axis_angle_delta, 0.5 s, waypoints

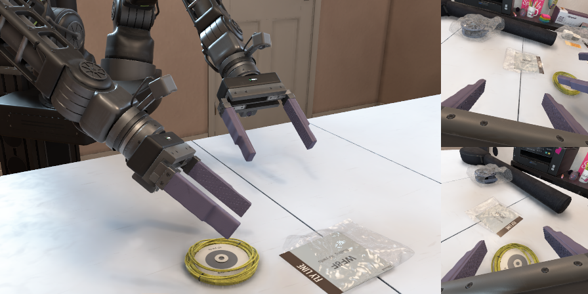R 572 -591 70, 84 -8 -54, 10 -95 29, 110. L 593 -371 85, 57 -61 -56, -73 -68 0, 110. Camera 708 -1130 388, -26 89 -37, 96 28 1

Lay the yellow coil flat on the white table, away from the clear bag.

right position: -1.3 -1.4 -2.1; rotation: 0.70 0.22 -0.68 24.2
left position: 0.0 0.0 0.0
